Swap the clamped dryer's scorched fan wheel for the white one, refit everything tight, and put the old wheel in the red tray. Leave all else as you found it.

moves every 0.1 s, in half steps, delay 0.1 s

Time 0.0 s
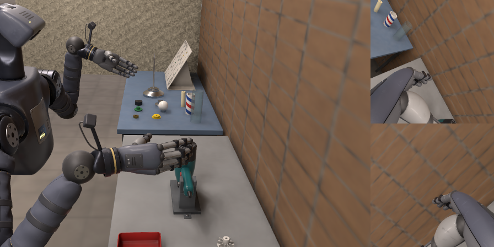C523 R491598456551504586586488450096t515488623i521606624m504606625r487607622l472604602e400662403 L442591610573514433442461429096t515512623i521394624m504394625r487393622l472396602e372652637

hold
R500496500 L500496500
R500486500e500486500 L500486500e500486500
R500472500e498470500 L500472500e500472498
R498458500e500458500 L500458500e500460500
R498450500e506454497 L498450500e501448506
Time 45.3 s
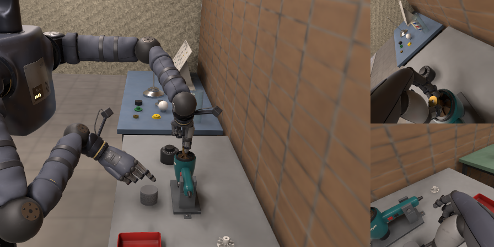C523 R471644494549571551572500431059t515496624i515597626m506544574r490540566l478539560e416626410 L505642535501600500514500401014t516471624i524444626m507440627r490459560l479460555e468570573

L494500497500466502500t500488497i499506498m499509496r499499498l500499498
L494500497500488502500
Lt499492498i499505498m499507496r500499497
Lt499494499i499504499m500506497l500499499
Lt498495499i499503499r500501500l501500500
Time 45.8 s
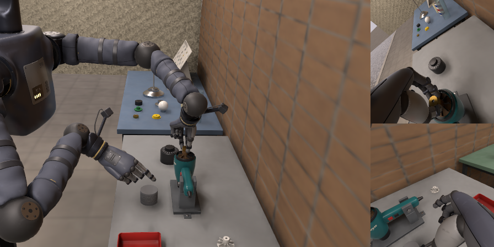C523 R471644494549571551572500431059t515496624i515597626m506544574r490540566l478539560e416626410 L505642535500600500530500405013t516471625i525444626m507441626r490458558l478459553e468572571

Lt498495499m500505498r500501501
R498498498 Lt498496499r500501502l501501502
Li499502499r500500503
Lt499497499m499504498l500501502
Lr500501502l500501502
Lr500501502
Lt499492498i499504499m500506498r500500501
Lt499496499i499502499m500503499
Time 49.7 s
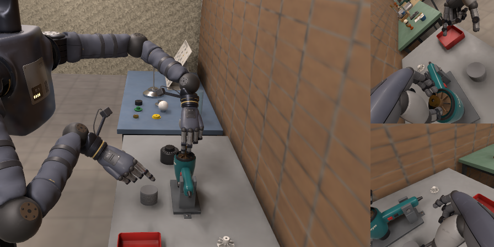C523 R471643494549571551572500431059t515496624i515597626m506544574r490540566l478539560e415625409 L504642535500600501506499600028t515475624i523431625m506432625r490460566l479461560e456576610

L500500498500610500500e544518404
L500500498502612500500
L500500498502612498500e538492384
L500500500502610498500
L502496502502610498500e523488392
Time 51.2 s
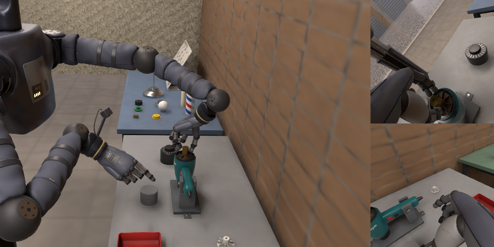C523 R471644494549571551572500431059t515496624i515597626m506544574r490540566l478539560e415625409 L504642534499600500592501461027t515474624i523432625m506433625r490460566l479461560e467575567

Lt500495500i500505500m500505500
L500500500500496500500t500499500i501500500m500501500
L500500500500494500500t501488496i499504498m500505497r500500499l500500499
L500500500500488500500t502480493i498509497m499508496r500500497l501500497
L500500500500472500500t501485495i499506498m500505498
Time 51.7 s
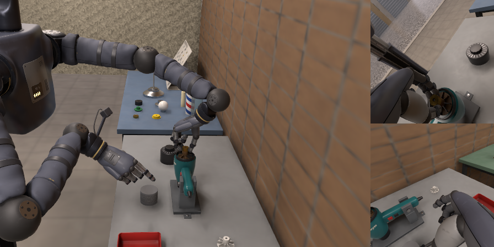C523 R471644494549571551572500431059t515496624i515597626m506544574r490540566l478539560e415625409 L505642534500600500594500465015t515469624i524439625m506439624r490460565l479461559e467575568

L498498500500452500500t502484494i499508497m500505498r500500497l501500497
L498498500500424500500t503481493i498510496m500506497r500500497
L498500500500400500500t503477491i498511496m499508496r500500497l500500498e494508573
L498498500498390500500t504474490i498513496m499509496r500500497l500500498
L498498500498388500500t504471488i498514495m500510496r500500497l500500498e481500610
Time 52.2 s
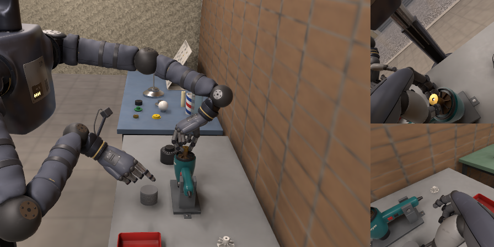C523 R471644494549571551572500431059t515496624i515597626m506544574r490540566l478539560e415625409 L505642534500600501596499528012t514467623i524440624m506441623r491460560l479461555e466578582

L498498500498388500500t505470486i497515494m500511495l500499498
L496498498500388500500t506468486i496517494m500513495r499499498l500499498
L496498498500388498500e457486608
L498498498498390498500
L498498498498402498500t506469486r500498499l500499499e462466571
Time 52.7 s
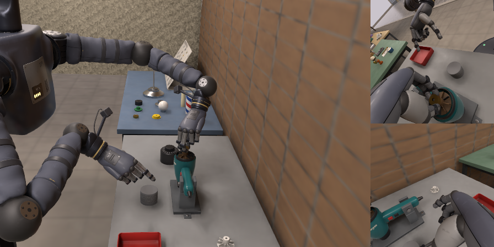C523 R471644494549571551572500431059t515496624i515597626m506544574r490540566l478539560e415626409 L505642534500600501526499596012t514467624i523440625m506441624r490459557l479460552e456575609

L498500498498414498500t506472488i498514494m499511495e476448546
L498500498500424500500t505475490i498513495m499510496l500499499
L498500498500434500500t505477492i498512496m499508497r500499499
L498500498500444498500t505478492
L498500498500448498500t505479493i498511496m500507497
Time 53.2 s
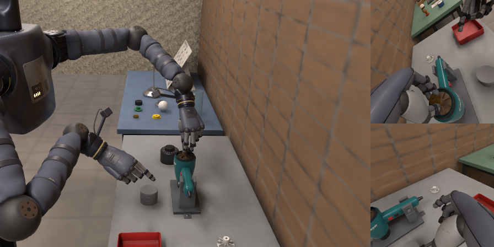C523 R471644494549571551572500431059t515496624i515597626m506544574r490540566l478539560e415625409 L505642534500600500456499590012t514467624i524440625m505441624r490457556l478459551e452562616

L498500498500448500500t504481493i498510496m501506497e498484500
L498500498500444500500t504482494e497526508
L498502498500436500500t505482494e495558514
Re502500500 L498500498502430500500t506478492i498512496m500509497e500570504
L500500498502418500500t506475490i498513495m499510496
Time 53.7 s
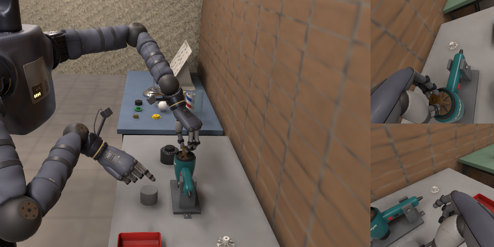C523 R471644494549571551572500431059t515496624i515597626m506544574r490540566l478539560e415625409 L504642534499600500417500555012t514467624i524440625m506440624r490457556l478458551e452568617

L500500498502402498500t506474489i497515494m499511495
L500500498502392498500
L500500498502388500500t505475490i497514494
L500500498502388500500m500509496e542518408
L500498498502388500500e538514402
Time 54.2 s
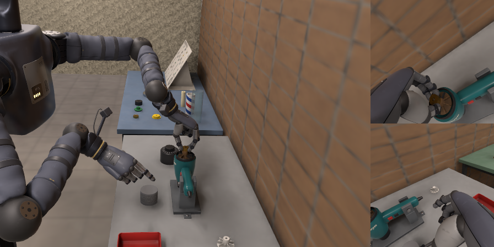C523 R471643494549571551572500431059t515496624i515597626m506544574r490540566l478539560e415625409 L504642534499600499406499467011t514467624i525441625m506441624r490457556l478458551e461576601

L500500498502388500500t506477491i497513495e532506403
L500500498502388502500i497512496m500508497e528480403
L500500498502388502500t506478492e522456406
L500498500502388500500e515464416
L500498500502400500500t504480493e508488433
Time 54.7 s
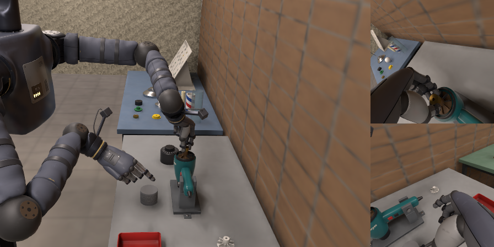C523 R471643494549571551572500431059t515496624i515597626m506544574r490540566l478539560e415625409 L504642534500600499479499402011t515467624i525440625m506441624r490457556l478458551e467571577

L500498500500420502500t504481493i497512495m500507497e506494449
L500500500500450502500t504482494i497511496m500506497
L500500500500478500500t503486495i497510496m500504498
Lt503487496i497509497
Lt503486496
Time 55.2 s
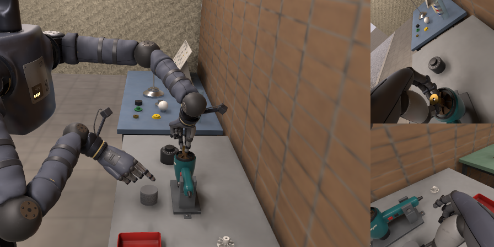C523 R471643494549571551572500431059t515496624i515597626m506544574r490540566l478539560e415625409 L504642534500600500530500404012t515468624i524440625m506441624r490457556l478458551e468571571

Lt503482494i498511496m500506498
L500498500500502500500t502491498i499505498m500503499
Lt500500499i501500500m500499500
L500500500500506500500t500502500i500498500m500498500
L500500500500512500500t500503500i500497500m500497500
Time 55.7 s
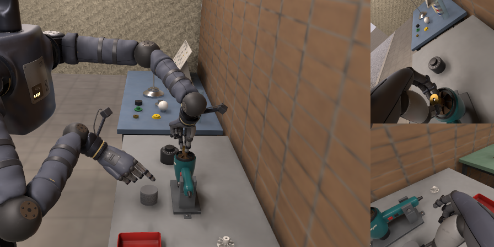C523 R471643494549571551572500431059t515496624i515597626m506544574r490540566l478539560e415625409 L504641534500600500528500404015t515469624i525439625m506440625r490457556l478458551e468571571

L500500500500528500500t500503500i499496500m500496500
L500500502500550500500t500505500i499494500m500494500r500501502l500501502
L500500502500574500500m500494500r500501503l500501503e497466532
L500500500500594500500i500498500m500496501r500500505l501502506
L500498500500606500500r500500505l500500504
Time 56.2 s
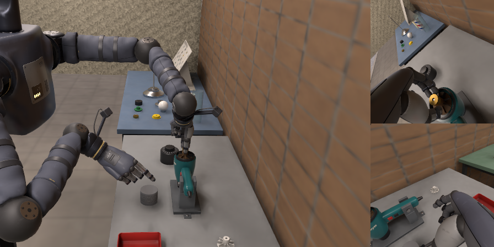C523 R471644494549571551572500431059t515496624i515597626m506544574r490540566l478539560e416625409 L505642534500600500484500401027t515474624i524432625m506432625r490458558l478460553e467565577

L498498500500610500500r500501503l500500502e487466565
L498500502500610500500r500500502l500500502
L500500500500608500500r500500502e477470578
L500500500500608500500
L500498500500610500500r500500502l501500501e465484583
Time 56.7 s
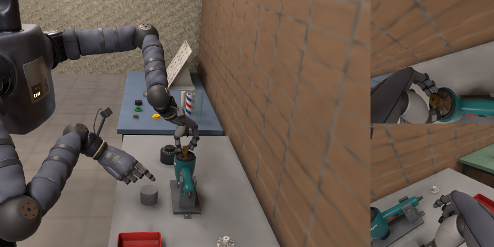C523 R471643494549571551572500431059t515496624i515597626m506544574r490540566l478539560e415625409 L504641534500600500408500461028t515475624i524432625m506431625r490458563l478460558e462557597

L500500502500610500500l501500501e461486582
L500500502498608500500r500501501e463480563
L502500500498590500500r500501501l500501501
L502498500498564500500
L502498500498546500500
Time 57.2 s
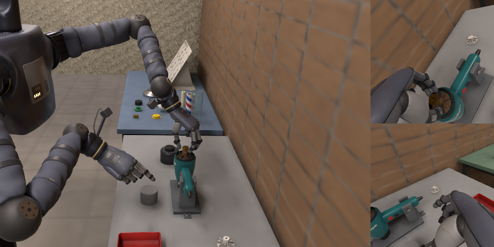C523 R471643494549571551572500431059t515496624i515597626m506544574r490540566l478539560e415625409 L504642534500600501413500550028t515475624i524432625m506431625r490459565l479461559e454552610

L502500500500538500500
L500500500500538500500
L500500502500538500500
L504500502500538500500e500504502
L502500498500536500500
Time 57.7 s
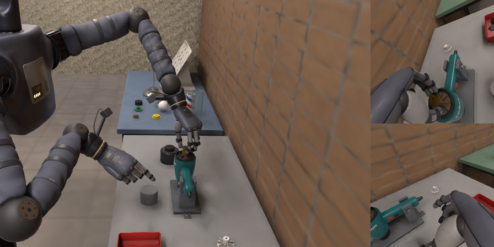C523 R471643494549571551572500431059t515496624i515597626m506544574r490540566l478539560e415625409 L504641534500600500437500578028t515475624i524432625m506431625r490459566l479461559e454547608

L498502500500538500500e493572541
L498500502500538500500
L500500504500538500500e494570525
L500498500500542500500e497570514
Re500500500 L500500498500560500500e504584498
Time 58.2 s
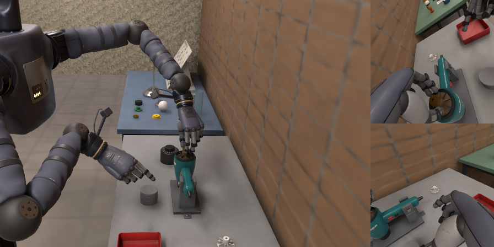C523 R471644494549571551572500431059t515496624i515597626m506544574r490540566l478539560e415625409 L504641534500600500467500594028t515475624i524432625m506431625r490459566l479461559e453566615

L500500500500582500500
L500502502500598500500
L500498498500608500500
L500500498500612500500
L500500498500612500500e543504390
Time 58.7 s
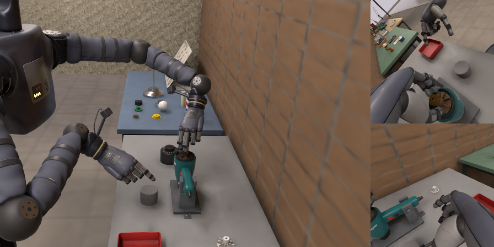C523 R471643494549571551572500431059t515496624i515597626m506544574r490540566l478539560e415625409 L504641534500600500546500589028t515475624i524432625m506431625r490459566l479461559e461579600

L500500498500610500500e538488382
L500498500502610498500
L500498500502612498500
L500498500504612498500e510486407
L502498500504596498500
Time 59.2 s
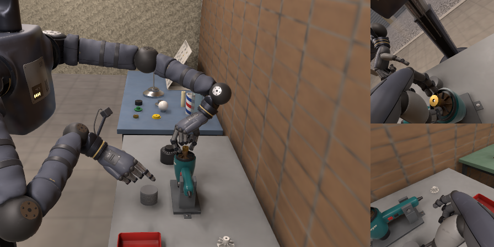C523 R471643494549571551572500431059t515496624i515597626m506544574r490540566l478539560e415625409 L504642534499600498600501508028t515475624i524432625m506431625r490459566l479461559e467577573

L502496502504576498500
L502498504502548498500
hold
hold
hold
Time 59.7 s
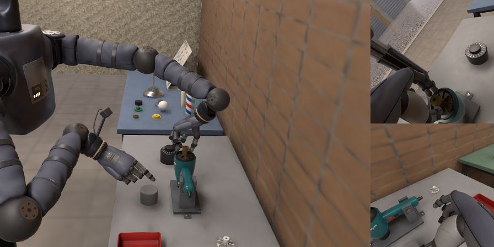C523 R471643494549571551572500431059t515496624i515597626m506544574r490540566l478539560e415625409 L504641534500600499592500461028t515475624i524432625m506431625r490459566l479461559e467575568

L500500498t500499500i500502500m500502500
L498500498500498500500t500491500i500505500m500505500
Li500505500m500505500
L500502500500496500500t500496500i500505500m500505500
L500500500500494500500t500500499i500501500m500501500
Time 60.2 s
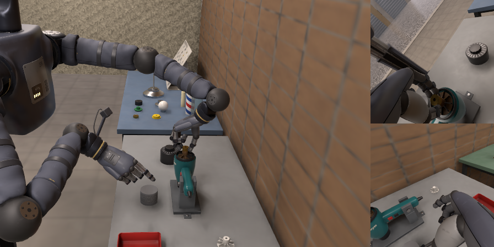C523 R471643494549571551572500431059t515496624i515597626m506544574r490540566l478539560e415625409 L504641534500600499593500462018t515470625i524437625m506436626r490459566l479461559e467576568

L498500500500488500500t501491497i499504498m500504498r500500499l500500499
L498500500500472500500t502478492i498510496m500509495r500500497l501499498
L500500502500450500500t504467486i497516494m499514493l501499497e502502518
L498500502500424500500r500500497
L498498502500402500500t506469486r500500497l500500498
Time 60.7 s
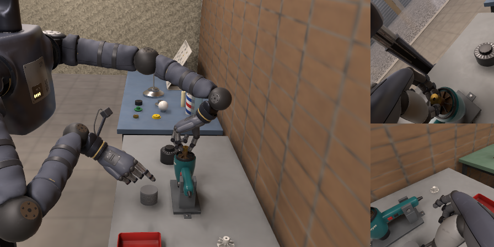C523 R471644494549571551572500431059t515496624i515597626m506544574r490540566l478539560e415625409 L505642534500600500599500490011t513466623i523439625m505442623r490459563l479460557e467577572

L496498502500390500500i498516494l500500498e490506595
L496498500500386500500r500500497l500500498
L496498500498386500500l500499498e472498617
L496498500498388500500r500499497l500499498
L494498501498388500500e453486610
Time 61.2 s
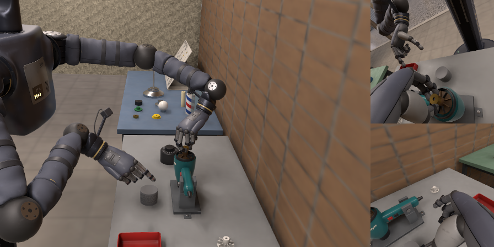C523 R471643494549571551572500431059t515496624i515597626m506544574r490540566l478539560e415625409 L505642534501600501563499578009t511465623i525440625m505443623r490459559l479460554e461577599

L494498499498390500500t510471487l500499498
L494498499498400500500m501510495r499499498e462466571
L494498497498414500500e474450548
L494498497498424500500t511471487i496516494r499499499
L494498497498434500500
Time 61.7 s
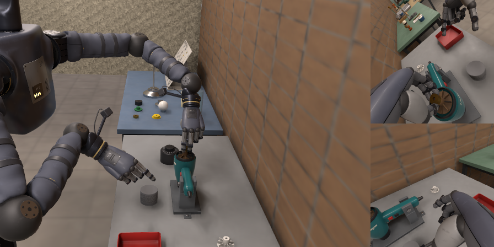C523 R471644494549571551572500431059t515496624i515597626m506544574r490540566l478539560e415625409 L505642535500600501478499598009t511465623i525440625m506442623r490458556l478459551e453567615

L494498497500442500500e498440496
L494498495500446500500t511472487m499510495r500499500e499452494
L494498495500448500500e498486500
L493498493500444500500e497522508
L493498493500436500500t511473488m500509496e499554508
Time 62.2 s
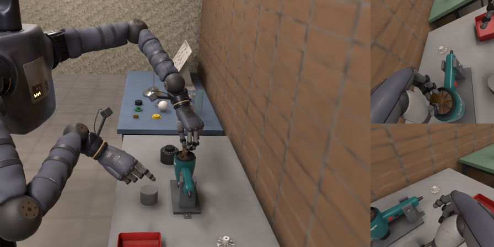C523 R471644494549571551572500431059t515496624i515597626m506544574r490540566l478539560e415625409 L505642535499600501433499574010t513465623i524439625m505443623r490457556l478459551e452561616

Re500500500 L495498492500430498500e501570506
L495498492500418498500e511562485
L497498492500402498500e527542460
L497498492500392498500t508474488i497517493m500507496e540524432
L499498492500388498500t508474489e545520416
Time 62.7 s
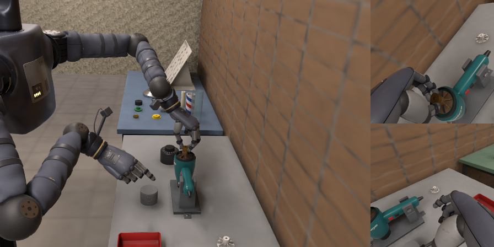C523 R470644494549571551572500431059t515496624i515597626m506544574r490540566l478539560e415625409 L504642535499600500400499507010t515466623i524438625m505444623r490457556l478459551e456574610

L501498492500388500500t507475490i497516494m500506497e544512406
L501498492500388500500e538512404
L503498494500388500500t507474489i498517494e532508403
L503500494502388500500e528482401
L504500496502388500500e522458406
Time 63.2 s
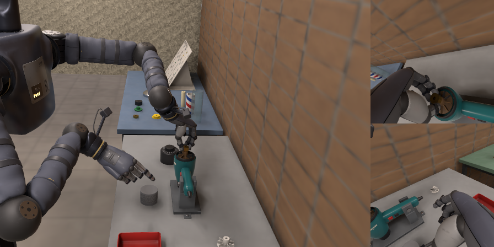C523 R470643494549571551572500431059t515496624i515597626m506544574r490540566l478539560e415625409 L504642535499600499442499419010t515466623i524438625m505444623r490457556l478459551e465575586

L504498498502388500500e515464414
L504498498502400500500e507488435
L504498500500418500500t507476490i496517493m501505497e504492451
L504498502500448500500t507478491
L504498502500476500500m500504498
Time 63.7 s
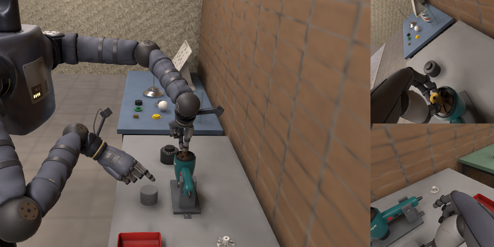C523 R471643494549571551572500431059t515496624i515597626m506544574r490540566l478539560e415624409 L504641534499600500524500403010t515465623i524437625m505444623r490457556l478459551e468571571

Lm500504498
Lt506475490i497518493m500505498
Lt505476490
L504498504500502498500t503488496i499509497m500502499
Lt500501500i501500500m500499500
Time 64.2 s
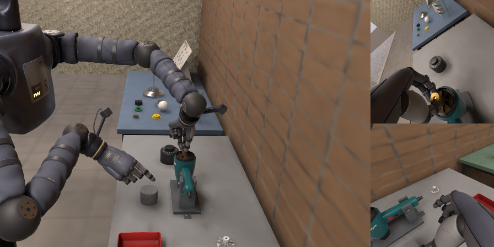C523 R470643494549571551572500431059t515496624i515597626m506544574r490540566l478539560e415625409 L504641534499600500529500404010t516465623i523437625m505445623r490457556l478459551e468571570

L504498504500506500500t500502500i500499500m500498500
L504498504500512500500t500502500i500497500m500497500
L504498504500528498500t500503500i499496500m500496500
L504498504502550498500t500506500i500495500m500492501r500501502l500501501
L502498504502574500500i500498500m501490502r500503504l501503503e498466526
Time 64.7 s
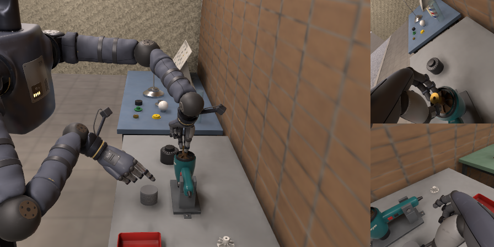C523 R471643494549571551572500431059t515496624i515597626m506544574r490540566l478539560e415625409 L504641534500600500514500401018t516470624i523433626m505441623r490457556l478459551e468569573

L500500500500596500500m501490502r500502506l501502505
L500500500500606500500t500502501m501496502r500501505l500500504
L500498500500610500500m501500501r500500504l500500503e486464569
L500498502500610500500
L498500502500610500500r500500502l501500502e475472582
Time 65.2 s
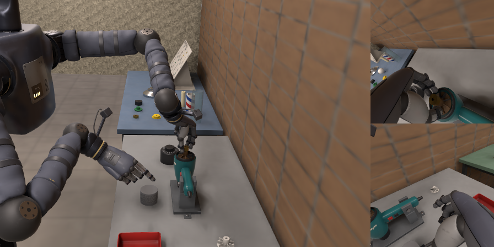C523 R471643494549571551572500431059t515496624i515597626m506544574r490540566l478539560e415625409 L505641534500600500430500428029t515475624i523431626m506431626r490460564l478461557e465560588

L498500500500608500500r500500502
L500500500500608500500l500500502e465482583
L500500500500610500500l500500501
L500500500498610500500e463480565
L502498502498590500500
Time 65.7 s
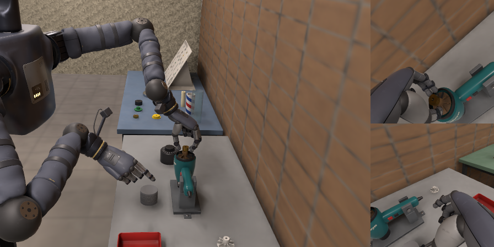C523 R471643494549571551572500431059t515496624i515597626m506544574r490540566l478539560e415625409 L504641534500600501402500522028t515475625i523431626m507432626r490460566l478461559e456555608

L504498502498562500500
L502500500500544500500
L502500500500540500500
L500500500500540500500
L502500502500538500500e502474482
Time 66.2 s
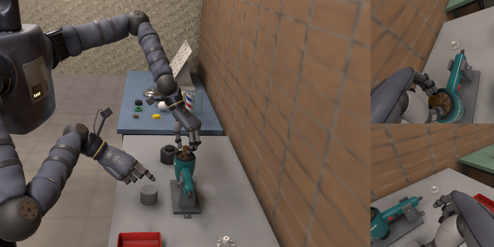C523 R471644494549571551572500431059t515496624i515597626m506544574r490540566l478539560e415625409 L504641534500600500427500568028t515475625i523431626m507432626r490460566l478461559e454548609

L502498500500536500500e500506502
L502498500500536500500
L498502500500538500500e493568539
L498500502500538500500e495576533
L500500502500538500500
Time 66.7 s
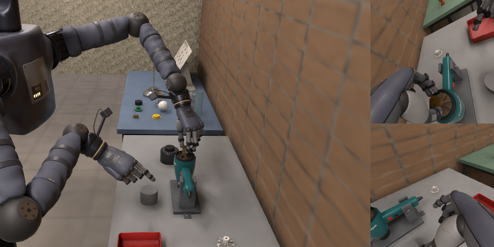C523 R471643494549571551572500431059t515496624i515597626m506544574r490540566l478539560e415625409 L504641534500600500454500589028t515475625i523431626m507432626r490460566l478461559e453558614

L500500500500542500500e497570514
Re502498500 L500500498500562500500e504586500
L500502502500582500500
L500500502500598500500
L500498498500606500500
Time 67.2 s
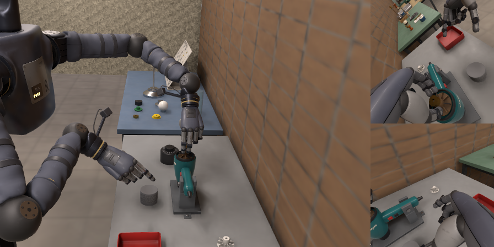C523 R471643494549571551572500431059t515496624i515597626m506544574r490540566l478539560e416625409 L504641534500600500508500600028t515475625i523431626m507432626r490460566l478461559e456576610

L500500496500610500500
L500500498500612500500e543504390
L498500500500612500500e540488382
L500498500502612498500
L500498500502612498500
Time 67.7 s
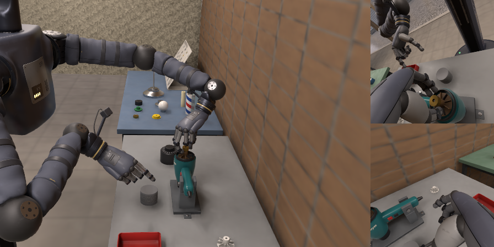C523 R471643494549571551572500431059t515496624i515597626m506544574r490540566l478539560e416625409 L504642534500600498588501547028t515475625i523431626m507432626r490460566l478461559e466578583

L502498500504610498500e510486407
L502498500504596498500
L502496502504576498500
L500498504502548498500
L500498502502520500500
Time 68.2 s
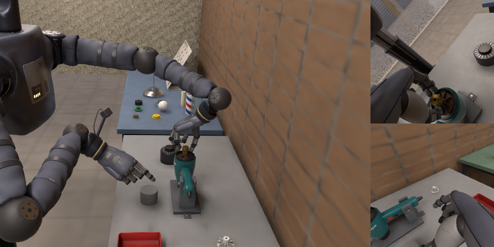C523 R471643494549571551572500431059t515496624i515597626m506544574r490540566l478539560e416625409 L504641534500600499594500465028t515475625i523431626m507432626r490460566l478461559e467575568

hold
L502502500
hold
L500500500t500497500i500502500m500502500
Lt500494500i500505500m500506500
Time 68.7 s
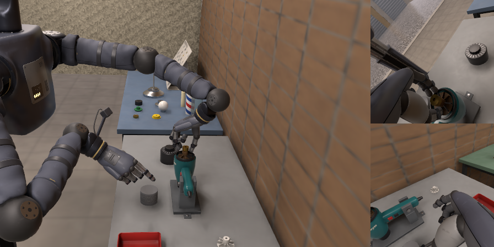C523 R471643494549571551572500431059t515496624i515597626m506544574r490540566l478539560e416625409 L504641534499600500592500461028t515475625i523431626m507432626r490460566l478461559e467576567

L500500502500498498500i500505500
Lt500495500i500506500m500506500
L500500500500496500500t500498499i500501499m500501499
L500500500500494500500t501489497i500504499m499504498r500500499l501500499
L500500500500490500500t502476491i499510496m499510495r500500497l501500497
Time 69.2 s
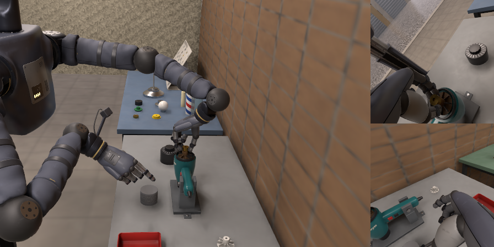C523 R471643494549571551572500431059t515496624i515597626m506544574r490540566l478539560e416625409 L504641534500600500593500463017t515470625i523437625m507438625r490460566l478461559e467576568

L498498500500478500500t504466485i498516494m499515493
L498498500500460500500r500500497l501500497
L498498500498432500500t504468485i497516494m499513494r500500497e499504536
L496498502498406500500l500500498
L496498500500392500500m500513494r500500497l500500498e488504591
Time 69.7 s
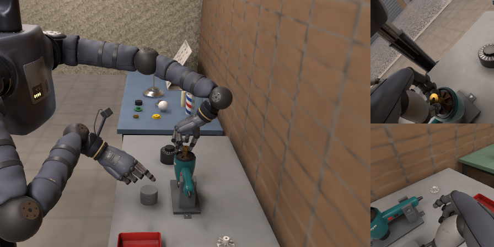C523 R471644494549571551572500431059t515496624i515597626m506544574r490540566l478539560e416625409 L505642534501600500600499502011t515467624i524439625m505442624r490460561l479461555e467577575

L496498500500388502500i497515494m501512494l500500498
L496498500498386500500t505470487i497514495m500511495r500499497l500499498e472498617
L496498500498386500500t505472488i497513495m499511495l500499498
L496498500498386500500t505474489m499510495r500499498e457488612
L496498498498388500500t505476490i498512496m500509496r500499499l500499499
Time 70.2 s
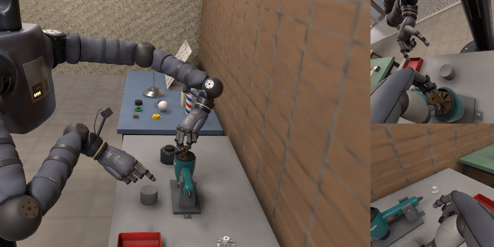C523 R471644494549571551572500431059t515496624i515597626m506544574r490540566l478539560e415624409 L505641534500600501551499586011t514467624i524439625m505442624r490459558l479460552e459576603

L496498498498396500500t504476491i498511496e459468580
L496498498498408500500r499499499l500499499e471452555
L498498498498418500500r499499499
L498498496498430500500t505477491r500499499
L498498496500440498500m501508496e498438496
